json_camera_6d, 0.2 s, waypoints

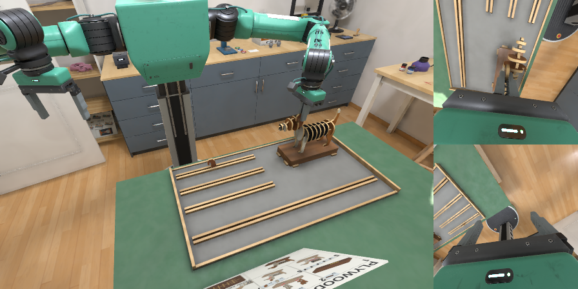R -416 -83 586, 3 77 64, -100 -2 8, 110. L 324 -105 815, 3 77 63, -35 -59 73, 6. Base. Camera 687, -3 -77 -64
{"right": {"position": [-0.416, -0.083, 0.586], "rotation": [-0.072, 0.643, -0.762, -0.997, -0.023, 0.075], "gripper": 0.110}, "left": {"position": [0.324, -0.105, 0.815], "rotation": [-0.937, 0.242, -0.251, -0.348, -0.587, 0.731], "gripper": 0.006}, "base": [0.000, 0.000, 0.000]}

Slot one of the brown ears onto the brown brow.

{"right": {"position": [-0.416, -0.083, 0.586], "rotation": [-0.072, 0.643, -0.762, -0.997, -0.022, 0.076], "gripper": 0.110}, "left": {"position": [0.324, -0.101, 0.818], "rotation": [-0.937, 0.243, -0.251, -0.348, -0.586, 0.732], "gripper": 0.000}, "base": [0.000, 0.000, 0.000]}
